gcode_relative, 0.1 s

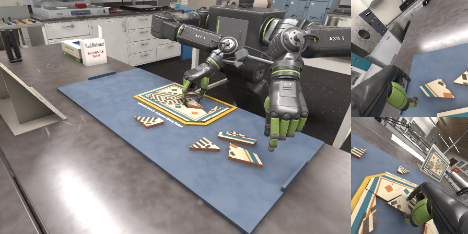R 410 108 34, 20 -6 -98, 94 -29 21, 23, tips 16 21 125, 16 71 125, 7 45 63, -10 43 56, -22 42 51. L 483 456 87, 1 1 -100, -76 -65 -1, 29, tips 15 -16 125, 16 -77 126, 6 -44 74, -10 -40 66, -22 -39 60. Base. Camera 951 663 399, -56 -66 -49, -77 63 2

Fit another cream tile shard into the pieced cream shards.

T1 G91 G1 X2.0 Y-1.0 Z-0.6 A0.0 B0.0 C0.0 S7.4
T2 G91 G1 X0.0 Y0.0 Z0.0 A0.0 B0.0 C0.0 S28.4
